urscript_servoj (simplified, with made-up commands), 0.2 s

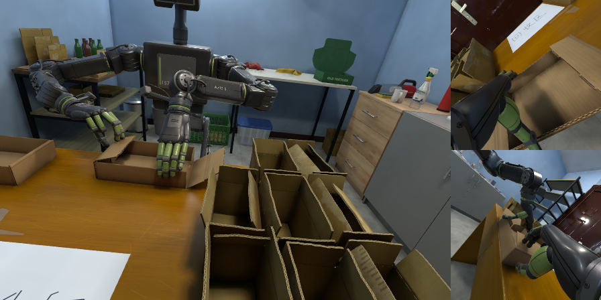R joints 65 57 -70 100 132 -32 -64, 513 -113 59, 27 53 -80, 25 77 59, 46, tips 15 17 124, 24 79 126, 6 76 125, -10 40 65, -22 39 59. L joints 82 26 -78 93 53 -83 64, 564 68 35, -5 0 -100, -100 2 5, 96, tips 13 37 106, 18 -131 106, 4 -130 108, -12 -131 104, -30 -124 85. Torso joints 233. Base. Camera 1134 191 384, -89 5 -46, 0 99 11
right: servoj([1.1271, 0.9965, -1.2191, 1.7431, 2.3059, -0.5626, -1.1216])
right: rq_move(134)
right: set_thumb([0.015, 0.017, 0.124])
right: set_index([0.024, 0.079, 0.126])
right: set_middle([0.006, 0.076, 0.125])
right: set_ring([-0.010, 0.040, 0.065])
right: set_little([-0.022, 0.039, 0.059])
left: servoj([1.4318, 0.4579, -1.3655, 1.6213, 0.9185, -1.4518, 1.1159])
left: rq_move(0)
left: set_thumb([0.013, 0.037, 0.106])
left: set_index([0.018, -0.131, 0.106])
left: set_middle([0.004, -0.130, 0.108])
left: set_ring([-0.012, -0.131, 0.104])
left: set_little([-0.030, -0.124, 0.085])
set_torso([0.233])
set_base([0.000, 0.000, 0.0000])

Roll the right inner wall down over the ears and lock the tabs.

right: servoj([1.2907, 0.9489, -1.3624, 1.7168, 2.1449, -0.6313, -0.9682])
right: rq_move(121)
right: set_thumb([0.015, 0.016, 0.124])
right: set_index([0.025, 0.087, 0.126])
right: set_middle([0.006, 0.077, 0.125])
right: set_little([-0.021, 0.039, 0.059])
left: servoj([1.4234, 0.4554, -1.3755, 1.6328, 0.8985, -1.4437, 1.1282])
left: set_thumb([0.017, 0.030, 0.111])
left: set_index([0.021, -0.125, 0.110])
left: set_middle([0.004, -0.131, 0.108])
left: set_little([-0.031, -0.125, 0.083])
